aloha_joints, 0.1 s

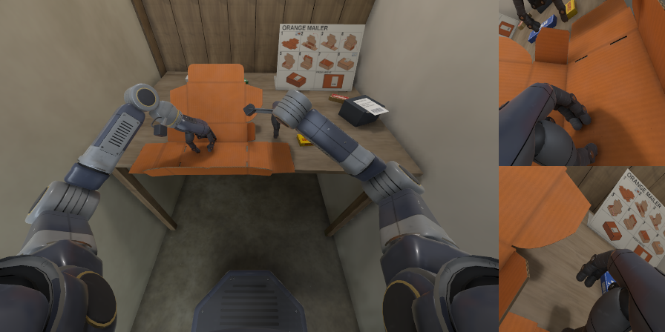R joints 24 72 -65 91 24 -86 56, 621 -97 66, 27 -2 -96, 96 -9 28, 63, tips 13 5 124, 23 83 125, 7 83 125, -10 40 66, -21 39 59. L joints 41 71 -60 76 88 -85 -42, 551 170 17, 1 0 -100, -35 94 -1, 25, tips 16 -27 124, 24 -67 125, 6 -68 125, -9 -41 64, -21 -40 59. Torso joints 366. Base. Head 0 50. Camera 108 0 443, 64 0 -76, 0 -100 0
[0.724, 1.247, -1.049, 1.325, 1.540, -1.476, -0.725, 0.26, 0.016, -0.027, 0.124, 0.024, -0.067, 0.125, 0.006, -0.068, 0.125, -0.009, -0.041, 0.064, -0.021, -0.040, 0.059, 0.413, 1.256, -1.132, 1.594, 0.427, -1.505, 0.976, 0.65, 0.013, 0.005, 0.124, 0.023, 0.083, 0.125, 0.007, 0.083, 0.125, -0.010, 0.040, 0.066, -0.021, 0.039, 0.059, 0.366, 0.000, 0.000, 0.000, 0.001, 0.870]

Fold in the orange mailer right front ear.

[0.723, 1.231, -1.060, 1.316, 1.535, -1.473, -0.743, 0.29, 0.015, -0.025, 0.124, 0.024, -0.068, 0.125, 0.006, -0.068, 0.125, -0.010, -0.041, 0.064, -0.021, -0.040, 0.058, 0.437, 1.272, -1.108, 1.696, 0.452, -1.593, 0.982, 0.60, 0.015, 0.010, 0.124, 0.023, 0.083, 0.125, 0.006, 0.082, 0.125, -0.011, 0.040, 0.066, -0.021, 0.039, 0.060, 0.365, 0.000, 0.000, 0.000, 0.002, 0.869]
